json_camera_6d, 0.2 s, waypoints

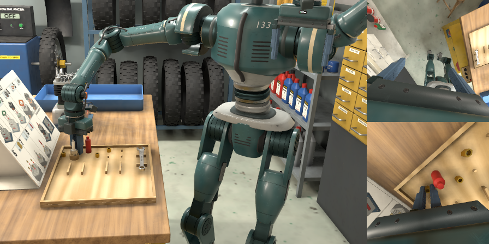R -373 99 1351, -3 93 35, 94 14 -31, 12. L 277 -155 920, -3 93 36, -86 -21 46, 110. Base. Camera 617, 3 -93 -36
{"right": {"position": [-0.373, 0.099, 1.351], "rotation": [0.337, -0.325, 0.884, 0.941, 0.142, -0.306], "gripper": 0.012}, "left": {"position": [0.277, -0.155, 0.920], "rotation": [-0.506, 0.295, -0.811, -0.862, -0.211, 0.461], "gripper": 0.110}, "base": [0.000, 0.000, 0.000]}

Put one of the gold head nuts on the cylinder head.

{"right": {"position": [-0.372, 0.094, 1.348], "rotation": [0.336, -0.325, 0.884, 0.941, 0.141, -0.306], "gripper": 0.000}, "left": {"position": [0.277, -0.155, 0.920], "rotation": [-0.506, 0.295, -0.810, -0.862, -0.211, 0.461], "gripper": 0.110}, "base": [0.000, 0.000, 0.000]}
